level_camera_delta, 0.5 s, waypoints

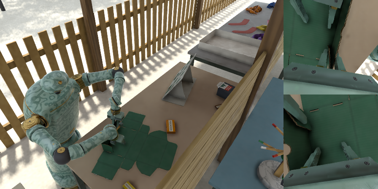R -188 1160 875, 14 92 36, 94 0 -35, 70. L -215 1126 984, -6 98 -20, -94 1 35, 22. Base. Camera 1178, -2 65 76, 100 3 0

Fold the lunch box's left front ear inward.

R498516502499500501501 L501502500500500501490
